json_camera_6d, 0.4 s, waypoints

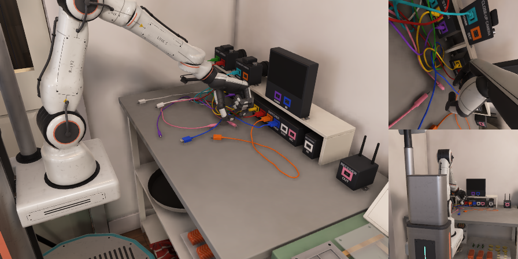R 165 -37 1261, 30 95 10, 81 -31 50, 9, tips 24 45 154, 25 90 157, 9 61 106, -14 57 94, -31 56 84. Base. Camera 1504, -1 -86 -51
{"arm": {"position": [0.165, -0.037, 1.261], "rotation": [-0.502, 0.070, 0.862, 0.810, -0.309, 0.498], "gripper": 0.009, "thumb": [0.024, 0.045, 0.154], "index": [0.025, 0.090, 0.157], "middle": [0.009, 0.061, 0.106], "ring": [-0.014, 0.057, 0.094], "little": [-0.031, 0.056, 0.084]}, "base": [0.000, 0.000, 0.000]}

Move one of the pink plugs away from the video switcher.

{"arm": {"position": [0.166, -0.031, 1.260], "rotation": [-0.503, 0.079, 0.860, 0.809, -0.308, 0.501], "gripper": 0.009, "thumb": [0.024, 0.044, 0.154], "index": [0.025, 0.084, 0.156], "middle": [0.009, 0.062, 0.105], "ring": [-0.014, 0.057, 0.093], "little": [-0.030, 0.056, 0.084]}, "base": [0.000, 0.000, 0.000]}
